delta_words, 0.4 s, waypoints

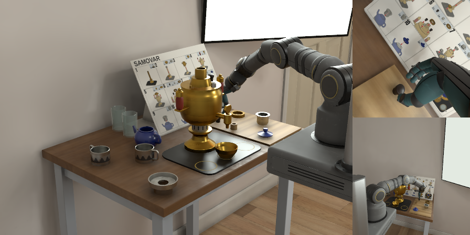R 160 677 1898, 0 100 0, -86 0 51, 34, tips 13 16 104, 20 63 105, 6 63 105. Base. Camera 730, 0 35 94, 100 1 0

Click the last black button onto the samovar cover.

R down 22 near 1 close 1t500500500 B500500500
